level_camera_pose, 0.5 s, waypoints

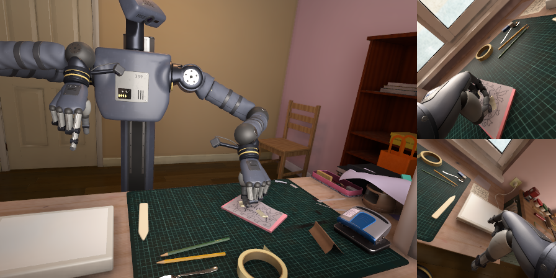R -315 197 616, -1 100 7, 18 7 -98, 70, tips 15 -12 123, 15 102 125, 6 43 75, -10 40 66, -21 39 59. L 143 368 633, 2 99 -11, -18 11 98, 0, tips 17 -39 107, 19 -49 108, 7 -45 63, -10 -43 56, -22 -42 51. Camera 384, 2 27 96, 100 -9 0
R421549404499600507518507402070t500500500i500500500m500500500r500500500l500500500 L536592408502599489482511598000t500500500i500500500m500500500r500500500l500500500

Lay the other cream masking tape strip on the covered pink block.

Ri500503499m500501500 L536595408502599489482512598001t502487492i503512492
